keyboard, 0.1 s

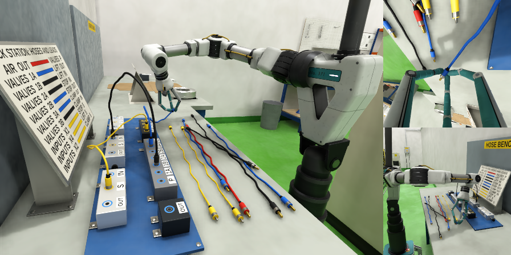R -83 296 1054, 21 86 46, -91 0 41, 8, tips 0 -17 199, 5 5 197, -6 4 197. Base. Camera 354, 2 35 94, 100 -6 0

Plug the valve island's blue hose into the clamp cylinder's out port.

> x8
